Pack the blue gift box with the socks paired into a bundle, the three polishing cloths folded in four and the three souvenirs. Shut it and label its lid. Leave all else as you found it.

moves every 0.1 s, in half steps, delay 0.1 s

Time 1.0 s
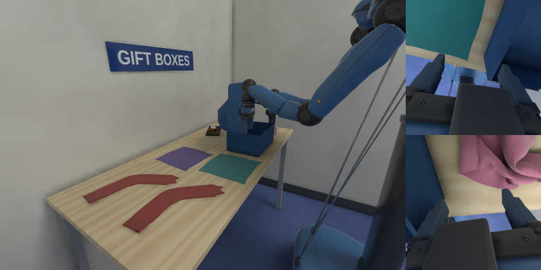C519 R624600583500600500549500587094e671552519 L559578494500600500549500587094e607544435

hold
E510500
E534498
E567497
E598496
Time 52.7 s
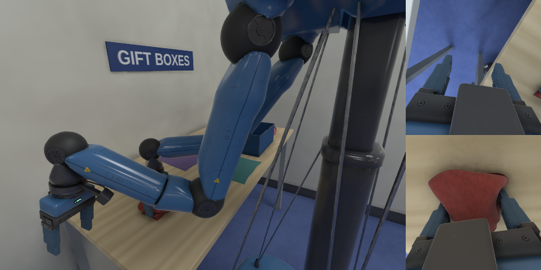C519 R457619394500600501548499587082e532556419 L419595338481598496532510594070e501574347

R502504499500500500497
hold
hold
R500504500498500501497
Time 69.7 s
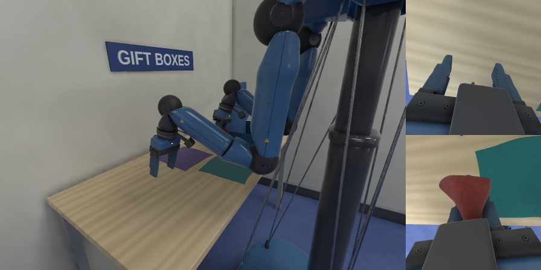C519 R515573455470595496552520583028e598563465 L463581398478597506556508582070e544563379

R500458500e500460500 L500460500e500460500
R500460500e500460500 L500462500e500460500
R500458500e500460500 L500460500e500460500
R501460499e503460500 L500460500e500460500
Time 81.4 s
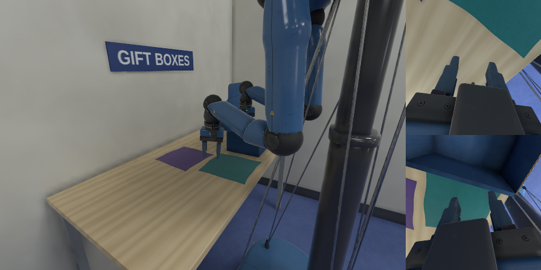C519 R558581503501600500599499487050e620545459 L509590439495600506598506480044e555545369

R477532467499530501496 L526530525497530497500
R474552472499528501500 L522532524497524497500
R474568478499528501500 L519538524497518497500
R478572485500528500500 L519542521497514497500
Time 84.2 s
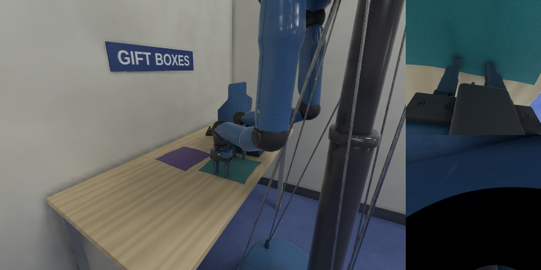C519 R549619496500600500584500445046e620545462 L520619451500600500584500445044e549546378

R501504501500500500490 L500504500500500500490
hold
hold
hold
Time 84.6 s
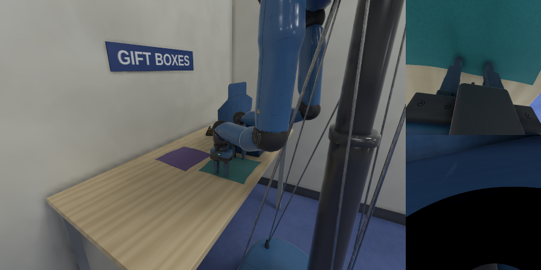C519 R549619496500600500584500445040e620545462 L520619451500600500584500445034e549546378

hold
hold
R500504500500500500490 L501504499500500500490
L501504499500500500490
hold
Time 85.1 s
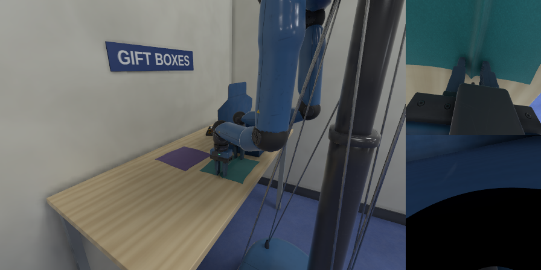C519 R549619496500600500584500445025e620545462 L520619451500600500584500445025e549546378

hold
R500504500499500501490 L499504499499500499492
R500504500499500501490
L500504500500500500500
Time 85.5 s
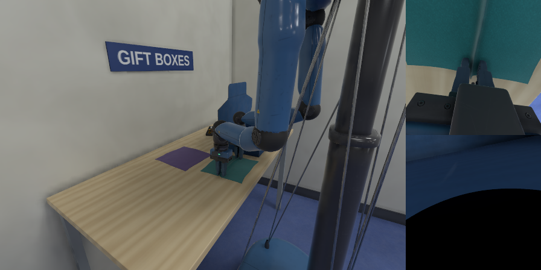C519 R549619496500600500584500445015e620545462 L520619451500600500584500445017e549546378

hold
R501504501500500500494 L501504499500500500492
hold
R500504500500500500494
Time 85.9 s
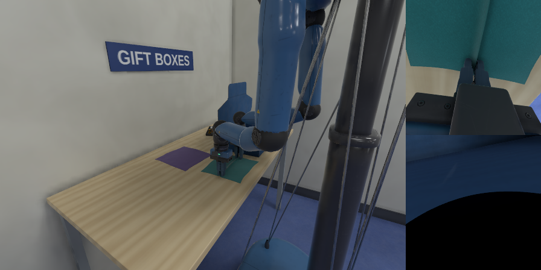C519 R549619496500600500584500445015e620545462 L520619451500600500584500445008e549546378

hold
R500504500499500499495 L500504497500500500495
hold
R500504500
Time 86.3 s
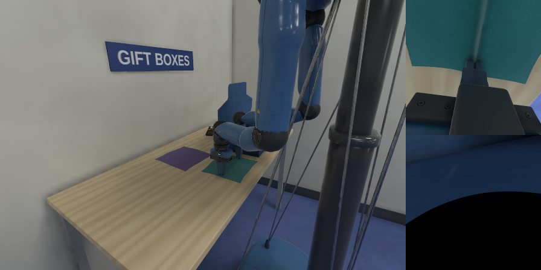C519 R549619496500600500584500445003e620545462 L520619451500600501584501445002e549546378

hold
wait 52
R500488497 L498488496
R497468494 L498468493
R497454494 L496454493
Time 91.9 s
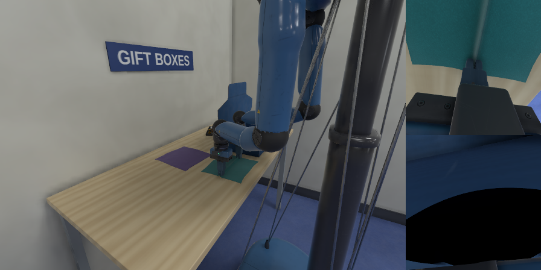C519 R549618495500600499584500445003e620545462 L520617451500600500584500445002e549546378

R498450493 L497450492
R497448492 L497448492
R496446493 L496446490
R496448493 L494448492
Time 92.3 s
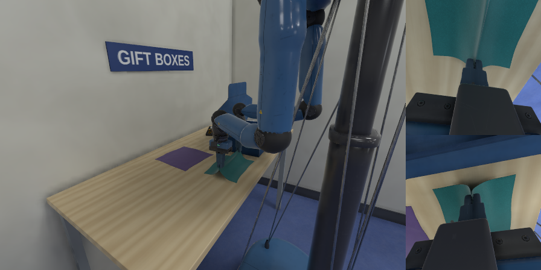C519 R548606494500600500584500445003e621545462 L519606449500600501584501445002e550546375

R494452492 L494452492
R494458489 L493458487
R491464486 L493466485
R485472481 L487472479
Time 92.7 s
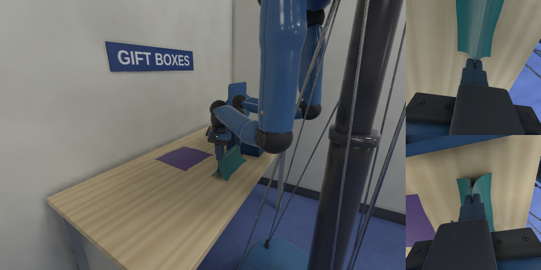C519 R547596492500600500584500445003e621545462 L518596447500600501584500445002e550546374

R478476474 L477476472
R468478464 L467478463
R457480459 L458480457
R451482456 L449484455
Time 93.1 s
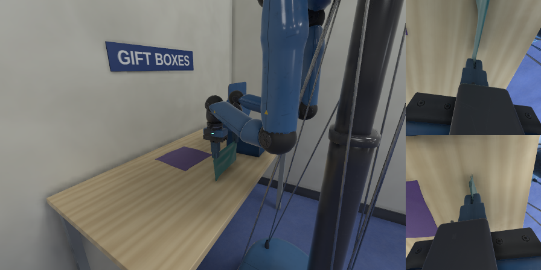C519 R541591485500600500584500445003e618545464 L512591440500600501584500445002e552546372

R448486456500500500500 L447486455
R448490462 L448490462
R451494470 L451494470
R451496481500500503500 L451496481499500504500
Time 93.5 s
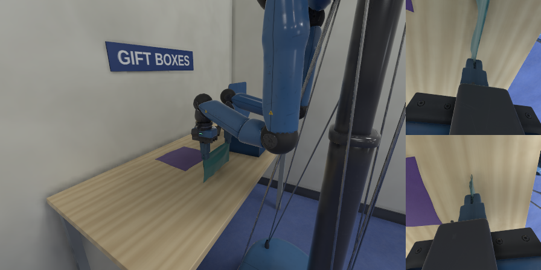C519 R530588476500600500584500445003e609546467 L500588431500600501584500445002e553546373

R449500493503500506500 L449498493502500507500
R443502501504500507500 L443502501503500508500
R438502507504500507500 L439502506503500508500
R435502510504500507500 L434502509504500507500
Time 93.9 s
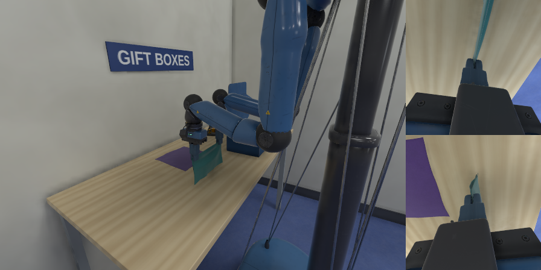C519 R520588475497600502584503445003e599545467 L490588430497600502584504445002e550546377

R434502512504500507500 L434502512504500507500
R435502513504500507500 L437502511503500508500
R442502514504500507500 L442500511503500508500
R454500511504500507500 L451500511504500507500
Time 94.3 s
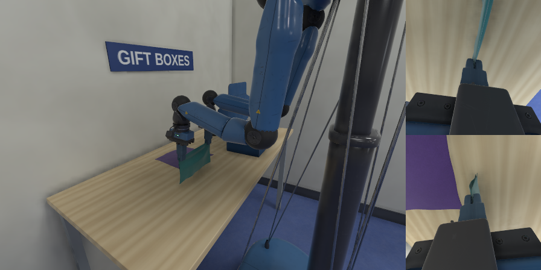C519 R504589478492600505583510446003e588543468 L474589433491599505583510445002e543546382

R465500508503500506500 L463500509503500506500
R479500505502500504500 L480500503502500504500
hold
hold
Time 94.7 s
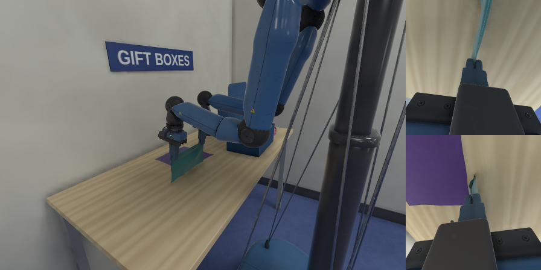C519 R497589479489599507583513446003e583541469 L468589434488599507583514446002e539545385

hold
hold
hold
hold
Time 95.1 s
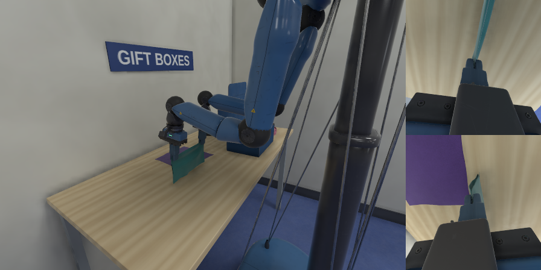C519 R497589479488599507583514446003e583541469 L468589434488599507583514446002e539545385

hold
hold
hold
hold
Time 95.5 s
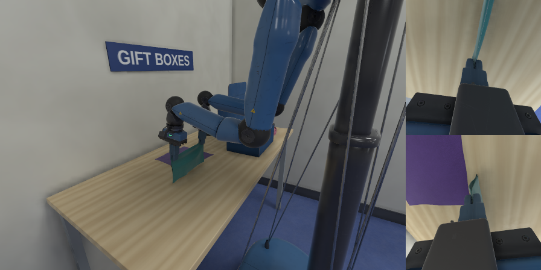C519 R497589479488599507583514446003e583541469 L468589434488599507583514446002e539545385

hold
R513506493501500501500 L513506493501500501500
R525514485503500503500 L524514484503500503500
R532520481504500504500 L531518479503500506500
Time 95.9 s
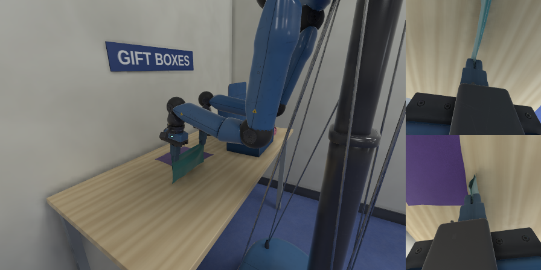C519 R499590478488599508583514446003e584542468 L469590433488599508583514446002e540545384

R536522479503500506500 L535520478503500506500
R536524479503500506500 L535526478503500506500
R535528478503500506500 L535530478503500506500
R535534478504500507500 L535532478504500507500
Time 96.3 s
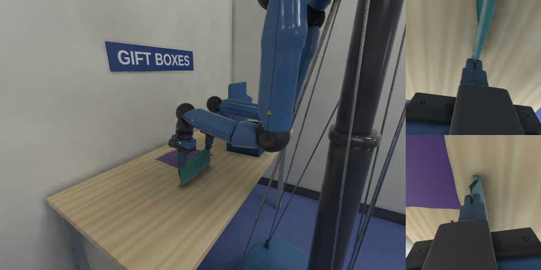C519 R506595473484598510582519446003e594544467 L477595428484598510582519446002e550546377

R538536478504500507500 L536534476504500507500
R536534476504500507500 L536534476504500507500
R536532476504500507500 L536534476504500507500
R538534478504500507500 L536534476504500507500
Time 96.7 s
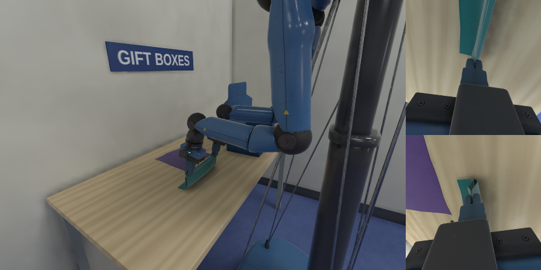C519 R514603468479597514581525447003e605546466 L485603423479597513581525447002e560545370

R536536476504500507500 L536536476506500508500
R536538476506500508500 L536538476504500510500
R539538476506500508500 L538538475504500510500
R538536478506500508500 L536534476506500508500
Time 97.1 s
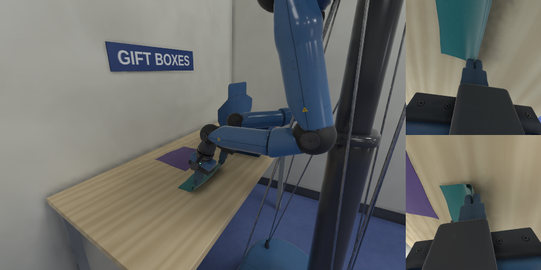C519 R522611463473595518579532448003e615546467 L493611418473595517579532448002e570542362

R532532481506500508500 L532530481506500508500
R524524487504498510500 L524522487506500508500
R514514491503498508507 L515516490506500508510
R508506494502500504500 L508508494504500504508
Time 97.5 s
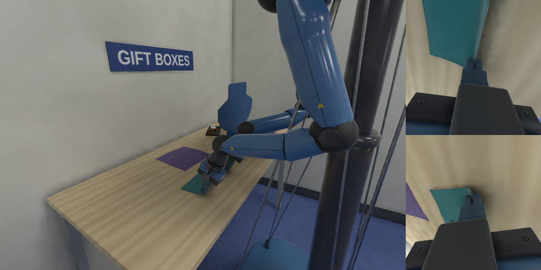C519 R528617459467592521577539450003e621545470 L499617414467592521577539450002e577538356

R503502497501502501517 L503502497501500501518
R503500497 L501498499
R504498496500500500517 L506498497500500500518
R507496496 L507496496
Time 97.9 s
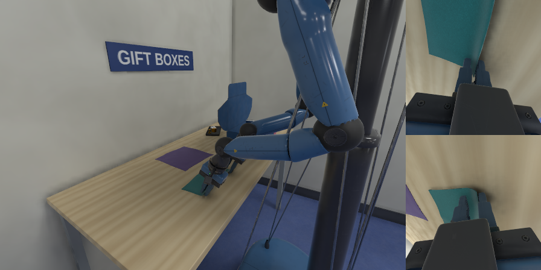C519 R529617458466591522576541450027e623545471 L500617414466591522577540450010e579537354

R510494496500500500510 L507494496500500500529
R510494496 L508494494
R508492494 L510492493
R510488493497500494500 L513488493497500494500
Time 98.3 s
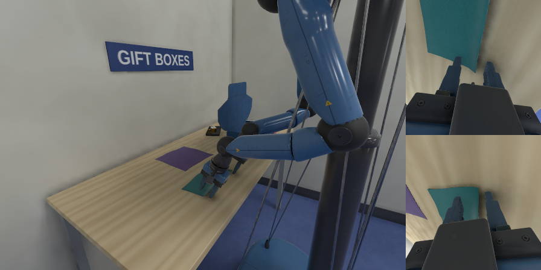C519 R531616457466591522576541450040e624545471 L501616413466591522577540450040e581536353

R514480491494500489503 L514480491493500490500
R515472490491500486500 L514472491493500487500
R515468490491500486500 L515468493493500487504
R513472493493500487500 L515472493491500486500
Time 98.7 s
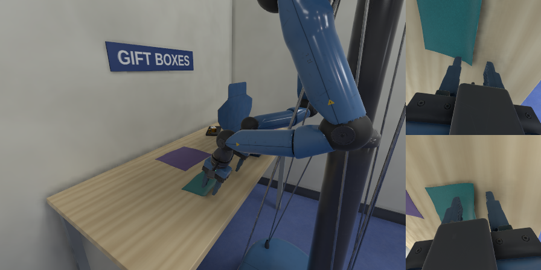C519 R534611455473595518579532448043e624545472 L505611410473595518579533448040e582536352

R511476494491500489500 L513476493493500487500
R507486496494500492500 L506486497496500493500
L501496499497500497500
hold
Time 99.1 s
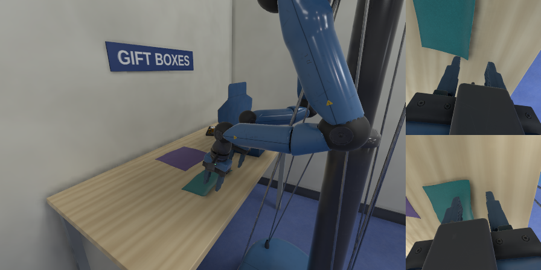C519 R536607454480597513581524447043e624545471 L507607409480597513581525447044e581536353

hold
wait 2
R493498499500484497504 L481492488500490497500
R484494496500470494506 L461484474501482496503
R477492495500466494500 L450478469500480494500
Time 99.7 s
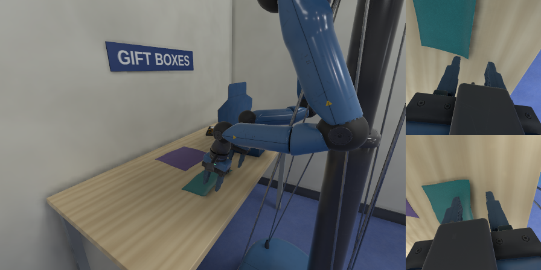C519 R536607454480597513582524448043e623545470 L506607409480597513582524448044e581537355

R476492494500464494508 L447478466498478496504
R476492494501464493500 L444478466498478496500
R476492494501466493500 L445478467500478494500
R474492495501466493500 L447480474500478494500
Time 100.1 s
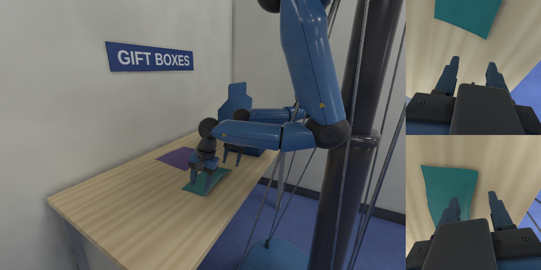C519 R531605453482598507595519475051e618545468 L494602401482598510591520464048e579540366

R474494495498464493504 L451484481498478496500
R474496492498464493500 L453486491498478496500
R474496492501466493500 L455488498501476496500
R474498492503466494500 L456490503501474496500
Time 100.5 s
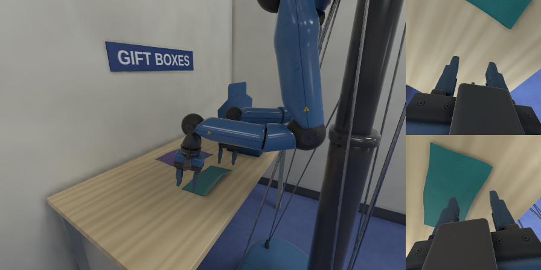C519 R525604451486599503599514502055e611546467 L483598397484599507596517480048e569543373

R474502492501466496500 L455492504503474497500
R473506491501468496500 L453492505503474497500
R471508487501468496503 L454492508500474497500
R470510485501466496500 L454492511500474497500
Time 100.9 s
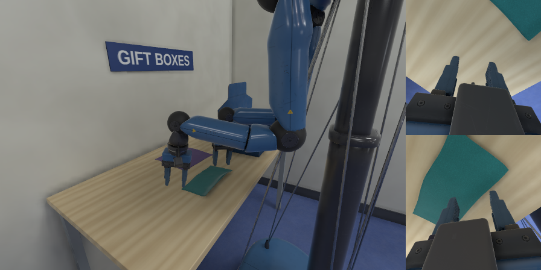C519 R519605450490599501596509527055e603545465 L472596398486599506599514499048e558545376

R469512487501466496500 L454492511503474497500
R470514488501468496500 L458494510503476497500
R470514488501468496500 L461494509503476497500
R473514488501468496500 L463494509501474496500
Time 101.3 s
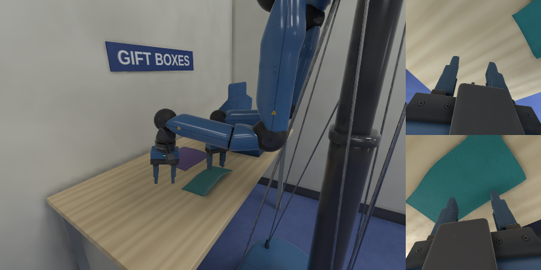C519 R512608447494600500586506551058e594544463 L462595400487599504598512519048e547546378

R474514489501466496500 L468494508501474496500
R476512491501466496500 L472496506503474497500
R477510489501468496503 L478496506503476497500
R481508491501468496500 L489496503501486499500
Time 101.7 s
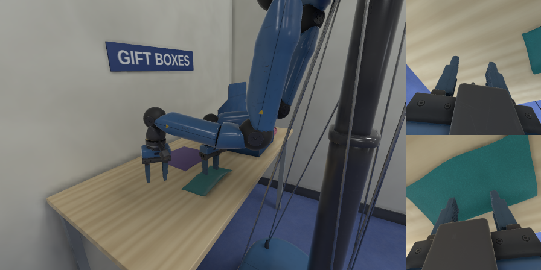C519 R506611444497600500570502571058e585542461 L455594402490599504592508538048e538545381

R487506493500470497500 L497498500
R494504497500482497500
hold
R500500500500498500500
